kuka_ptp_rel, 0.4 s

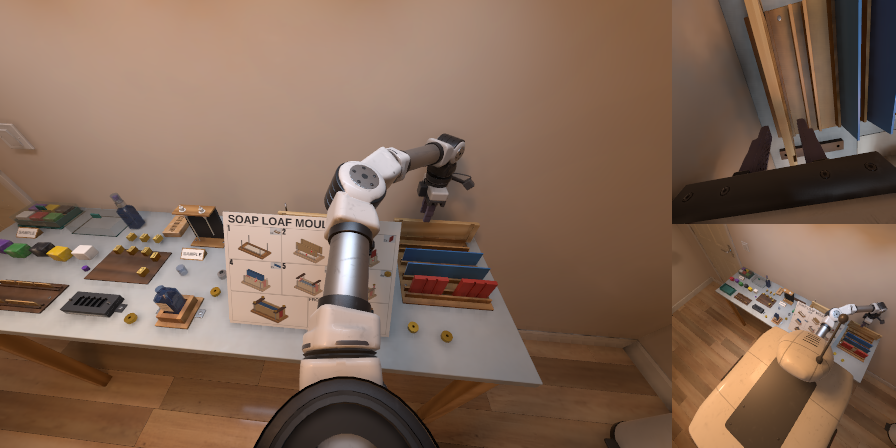R joints -7 103 108 57 69 83 -137, 864 -227 984, -1 0 -100, -100 -1 1, 36. Torso joints 689. Base. Camera 252 8 1486, 73 7 -68, 10 -100 0

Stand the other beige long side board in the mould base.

PTP_REL {A1 0.07, A2 -1.76, A3 0.85, A4 0.04, A5 0.92, A6 -1.72, A7 -0.06}
